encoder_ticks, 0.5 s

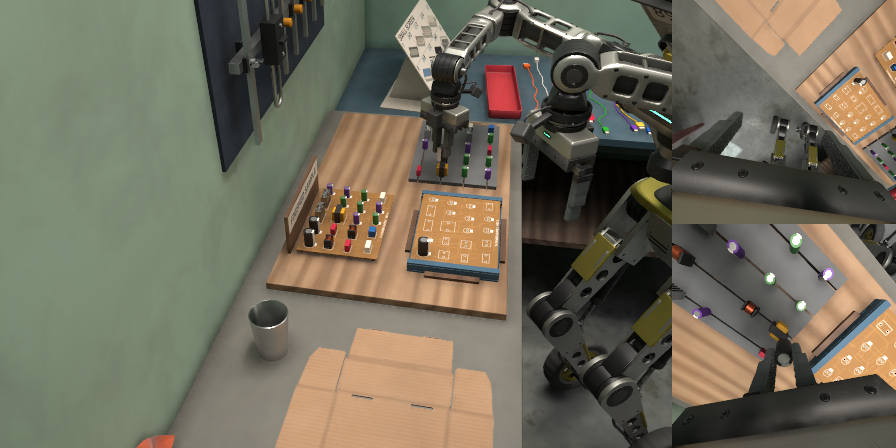R joints 115 65 -117 108 -82 84 19, 413 -318 107, -1 0 -100, -36 93 0, 22. L joints 135 27 -119 70 -52 99 -144, 490 191 326, 0 0 -100, 0 -100 0, 110. Torso joints 342. Base. Camera 1054 882 905, -23 -76 -60, -95 32 -3
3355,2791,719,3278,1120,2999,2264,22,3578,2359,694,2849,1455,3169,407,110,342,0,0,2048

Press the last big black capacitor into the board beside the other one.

3274,2558,785,3134,1158,2969,1734,0,3578,2360,694,2850,1455,3168,408,110,342,0,0,2048
